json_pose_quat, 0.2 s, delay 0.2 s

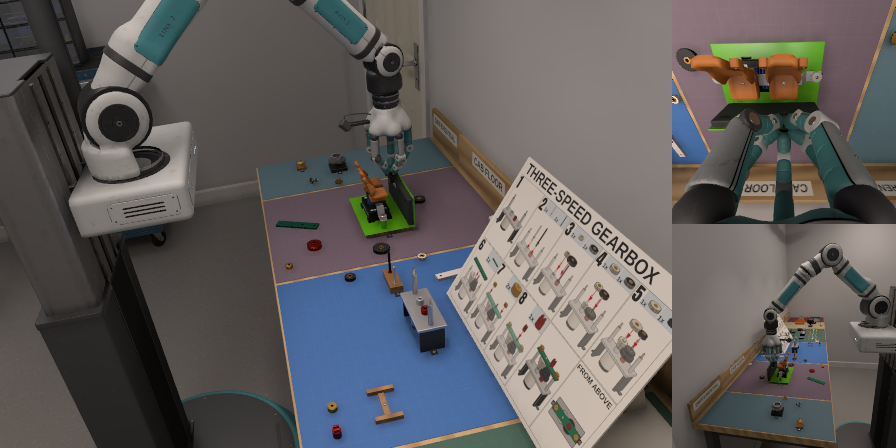R 598 144 117, 1 -1 -100, 82 58 0, 11, tips 0 -14 146, 13 -4 146, 8 11 146, -8 11 146, -13 -4 146. Base. Camera 313 -1048 709, 10 85 -52, 98 -18 -11
{"arm": {"position": [0.598, 0.144, 0.117], "rotation": [0.004, 0.460, 0.888, -0.001], "gripper": 0.011, "thumb": [0.000, -0.014, 0.146], "index": [0.013, -0.004, 0.146], "middle": [0.008, 0.011, 0.146], "ring": [-0.008, 0.011, 0.146], "little": [-0.013, -0.004, 0.146]}, "base": [0.000, 0.000, 0.000]}

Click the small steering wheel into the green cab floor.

{"arm": {"position": [0.599, 0.144, 0.112], "gripper": 0.004, "thumb": [0.000, -0.012, 0.144], "index": [0.008, -0.002, 0.145], "middle": [0.005, 0.007, 0.144], "ring": [-0.006, 0.008, 0.144], "little": [-0.009, -0.003, 0.144]}}
